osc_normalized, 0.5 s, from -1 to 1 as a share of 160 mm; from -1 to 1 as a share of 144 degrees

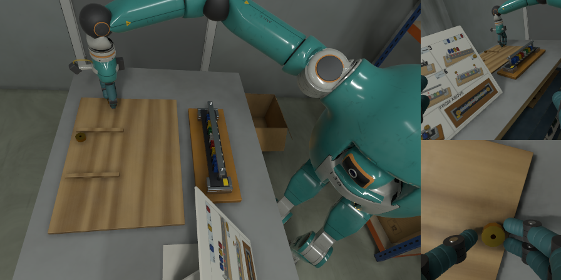R 449 -645 878, 0 -1 -100, -38 -92 1, 27, tips 0 -23 145, 12 21 146, -12 21 146. L 419 159 1069, 15 -97 -20, -96 -9 -28, 126, tips 0 75 145, 12 -74 147, -12 -74 147. Base. Camera 709 -100 1439, -52 -35 -78, -69 70 15

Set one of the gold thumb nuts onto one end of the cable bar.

[0.000, 0.000, 0.000, 0.000, 0.000, 0.000, 0.77, 0.000, 0.013, 0.000, 0.000, -0.037, 0.000, 0.000, -0.022, 0.004, 0.000, 0.000, 0.000, 0.000, 0.000, 0.000, -1.00, 0.000, 0.000, 0.000, 0.000, 0.000, 0.000, 0.000, 0.000, 0.000, 0.000, 0.000, 0.000]
